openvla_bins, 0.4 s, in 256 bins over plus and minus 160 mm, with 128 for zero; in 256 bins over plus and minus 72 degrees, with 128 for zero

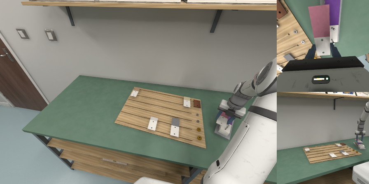R 504 164 709, -1 76 65, 79 41 -46, 49. Base. Camera 698, 0 -76 -65

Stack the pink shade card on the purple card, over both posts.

160 133 127 128 129 129 88 128 128 128
